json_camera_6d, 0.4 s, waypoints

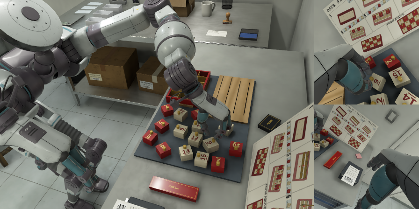R -212 158 590, 8 75 65, 93 18 -33, 119, tips 21 -14 152, 30 130 154, 6 130 155. L 197 100 906, 8 75 66, -96 -13 26, 15, tips 21 -40 153, 33 -75 155, 9 -76 155. Base. Camera 765, -9 -76 -65
{"right": {"position": [-0.212, 0.158, 0.590], "rotation": [0.362, -0.632, 0.685, 0.928, 0.178, -0.326], "gripper": 0.119, "thumb": [0.021, -0.014, 0.152], "index": [0.030, 0.130, 0.154], "middle": [0.006, 0.130, 0.155]}, "left": {"position": [0.197, 0.100, 0.906], "rotation": [-0.281, 0.651, -0.705, -0.956, -0.127, 0.264], "gripper": 0.015, "thumb": [0.021, -0.040, 0.153], "index": [0.033, -0.075, 0.155], "middle": [0.009, -0.076, 0.155]}, "base": [0.000, 0.000, 0.000]}

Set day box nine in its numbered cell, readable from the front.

{"right": {"position": [-0.212, 0.157, 0.590], "rotation": [0.362, -0.632, 0.685, 0.928, 0.169, -0.333], "gripper": 0.119, "thumb": [0.021, -0.014, 0.152], "index": [0.030, 0.130, 0.154], "middle": [0.006, 0.130, 0.155]}, "left": {"position": [0.200, 0.103, 0.902], "rotation": [-0.311, 0.636, -0.706, -0.947, -0.147, 0.285], "gripper": 0.015, "thumb": [0.021, -0.041, 0.154], "index": [0.033, -0.075, 0.155], "middle": [0.009, -0.076, 0.155]}, "base": [0.001, 0.001, 0.000]}
